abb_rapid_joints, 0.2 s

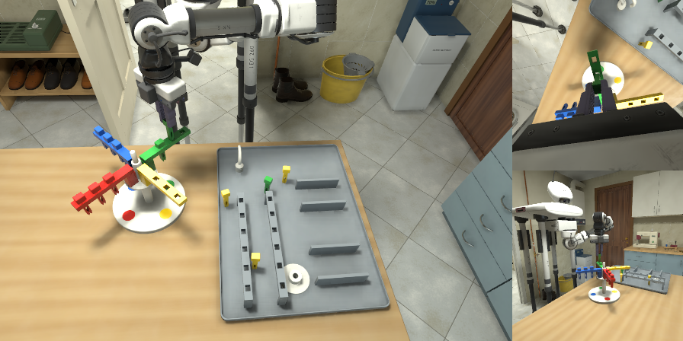R joints -56 111 69 127 61 93 -30, 569 -83 231, 0 -1 -100, 71 70 0, 14. Torso joints 658. Base. Camera 1158 36 761, -62 11 -78, 10 99 5
MoveAbsJ [-56.5,110.8,68.7,127.4,60.7,92.7,-30.2], vmax, fine, tool0;
g_MoveTo 13.7;
Set_torso [657.9];
Set_base [0.0,0.0,0.0];

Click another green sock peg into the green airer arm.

MoveAbsJ [-56.5,110.7,68.9,127.6,61.0,92.5,-30.3], vmax, fine, tool0;
g_MoveTo 0.0;
Set_base [0.0,0.1,0.0];
